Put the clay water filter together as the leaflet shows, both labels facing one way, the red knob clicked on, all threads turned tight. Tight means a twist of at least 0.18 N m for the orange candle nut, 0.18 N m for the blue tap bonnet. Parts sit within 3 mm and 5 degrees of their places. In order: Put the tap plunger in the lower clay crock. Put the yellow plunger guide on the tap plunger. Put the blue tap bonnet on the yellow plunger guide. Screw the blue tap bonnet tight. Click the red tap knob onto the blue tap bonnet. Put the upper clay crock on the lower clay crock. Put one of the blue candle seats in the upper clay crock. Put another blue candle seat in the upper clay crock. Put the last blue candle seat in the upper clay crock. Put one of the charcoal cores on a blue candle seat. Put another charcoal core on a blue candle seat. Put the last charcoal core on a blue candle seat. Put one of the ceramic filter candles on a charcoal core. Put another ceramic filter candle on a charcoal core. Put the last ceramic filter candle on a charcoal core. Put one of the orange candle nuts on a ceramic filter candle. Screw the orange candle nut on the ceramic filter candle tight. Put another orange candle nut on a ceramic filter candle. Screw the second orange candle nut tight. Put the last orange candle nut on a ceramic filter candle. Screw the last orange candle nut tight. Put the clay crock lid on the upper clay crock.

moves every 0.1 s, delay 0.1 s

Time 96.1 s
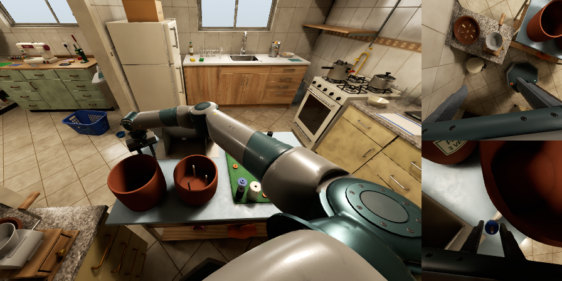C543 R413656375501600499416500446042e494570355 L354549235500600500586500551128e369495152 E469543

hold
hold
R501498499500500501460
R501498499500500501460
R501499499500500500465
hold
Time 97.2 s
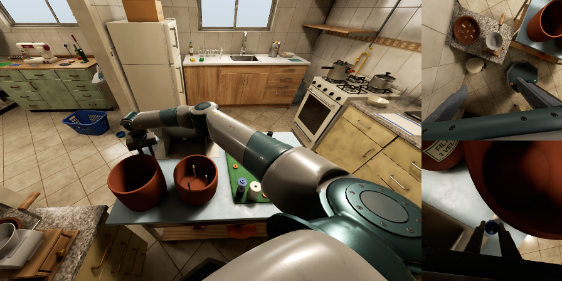C543 R413656375500600499405500467033e494570355 L354549235500600500586500551128e369495152 E469543

R501499499500570500500
R501499499500571500500
R501499499500571500500
R501499499500572500500
R501499499500572500500
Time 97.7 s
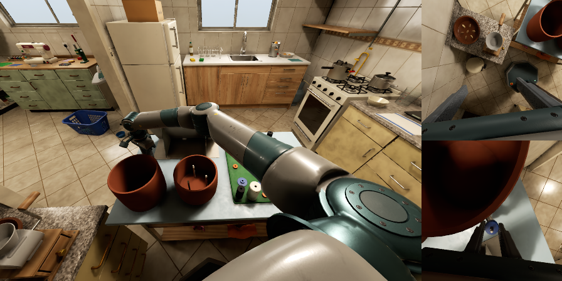C543 R413656375500600500422500562033e495571355 L354549235500600500586500551128e368495152 E469543

R501499499500572500500
R501499499499572500500e495500498
R501499499499571500500
R501499500499570500500
R501499500499564500500
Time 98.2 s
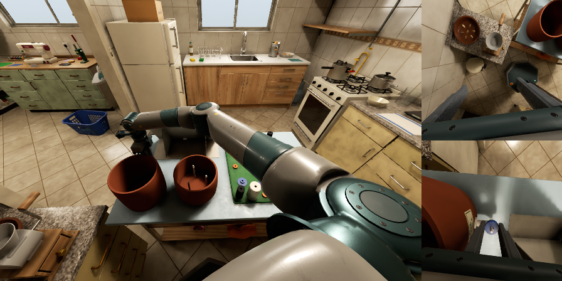C543 R413656375500600500513500599033e495571355 L354549235500600500586500551128e368495152 E469543

R501499500499556500500
R501499500499544500500
R501499500500533500500
R501499500500520501500
hold
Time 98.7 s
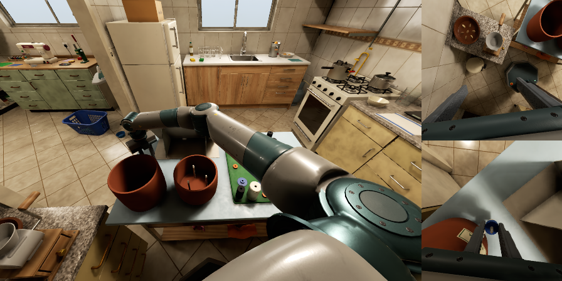C543 R413656375500600500573500568033e494571355 L354549235500600500586500551128e368495152 E469543

hold
R501499499500501500500
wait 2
R501499499500513500500
R501499499500523500500
R502499499500523500500
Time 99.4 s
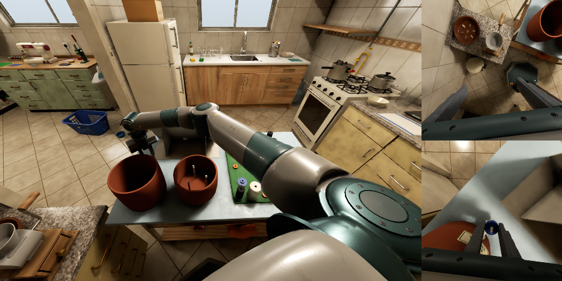C543 R413656375500600500578500563033e495571355 L354549235500600500586500551128e368495152 E469543

hold
hold
hold
hold
R501499499500501500512
